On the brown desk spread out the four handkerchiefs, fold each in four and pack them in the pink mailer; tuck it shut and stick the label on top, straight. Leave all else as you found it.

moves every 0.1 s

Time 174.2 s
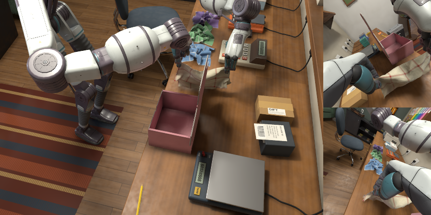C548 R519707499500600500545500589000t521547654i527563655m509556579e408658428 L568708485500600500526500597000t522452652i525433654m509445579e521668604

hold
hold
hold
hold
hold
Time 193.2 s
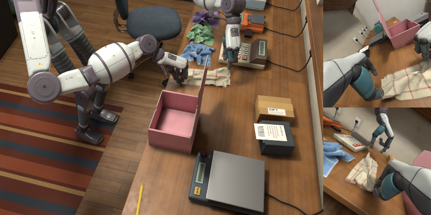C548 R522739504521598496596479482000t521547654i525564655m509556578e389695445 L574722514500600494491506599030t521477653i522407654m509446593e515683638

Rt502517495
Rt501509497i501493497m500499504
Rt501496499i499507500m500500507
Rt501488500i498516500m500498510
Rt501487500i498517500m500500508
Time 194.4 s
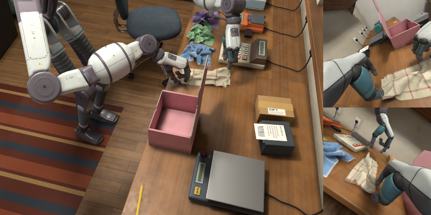C548 R522739504521598496596479482013t522534653i523581655m509554593e389695445 L574722514500600494491506599030t521477653i522407654m509446593e515683638

R500495500 L499499502500497501500t500506500i499495500
R500491500499500501500 L499498503500493503500t500509500i500491500
R500488500t500499500i500502500e505494496 L498498505499490504500t500510500i500490500
R500486500t500495500i499505500e505493495 L497497507499487505500t500510500i500490500
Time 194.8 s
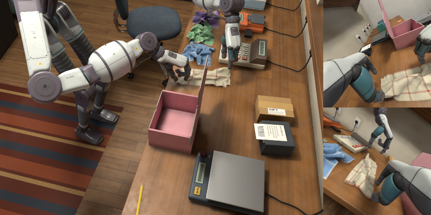C548 R521735504520598496596480482013t522534653i523581655m509554593e390694445 L574722516497600494482506598043t521486653i521398655m509446593e514684640

R501486500501501500500t500492500i499508500e504495496 L496498508499486506500
R502489500502501501500t500490500i498510500 L495498509498486506500
R505491500503500502500t500489500i499511500 L495499511497485506500
R509492501504500502500t500489500i499511500 L495498511497485506500
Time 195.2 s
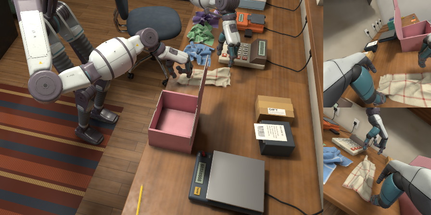C548 R522730505519598498596481481030t521523653i522593655m509555593e392692443 L571721519490599490461506592053t521492653i521392654m509446593e511686646

R512492501504501502500t500489500i500511500 L495499511497486506500
R514494501504501502500t500489500i500511500 L495499511497486506500
R515495502504500502500t500491500 L494500511497485506500
R517496502504500502500t500495500 L493500510497485506500
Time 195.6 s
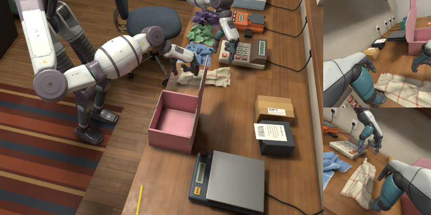C548 R528728505516599504597485479050t521510653i521607655m509555593e397691444 L569720524484597483442505581053t521492653i521392654m509446593e507690652

R517495501504500502500 L493500510497486506500
R517497500504501502500 L492500509497486506500
R516498500504501501500 L491500507496485506500
R515500499505501501500e512496502 L490502505496485505500
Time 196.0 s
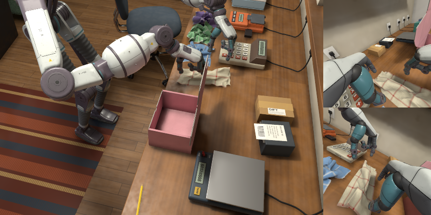C548 R535726506513599510597489478053t521508653i521607655m509555593e403691446 L565720527480594474425502566053t521492653i521392654m509446593e502694657

R515501498505501502500e511496501 L490504504496486504500
R515502497505501502500 L489507502495486503500
R516503497505501502500 L488511502495485503500
R516503497504501502500 L488513501495485503500
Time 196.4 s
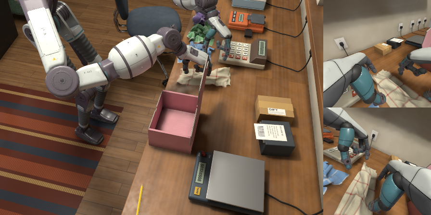C548 R541727505510598517597494476053t521508653i521607655m509555593e408690447 L561722528481591463413502548053t521492653i521392654m509446593e494701660

R516504497504501502500 L488514501495485503500
R514505497504501502500 L488515500496487503500
R513505497504501502500 L489514499497489503500e481515499
R510503498503501501500 L492510499498492502500e487510499
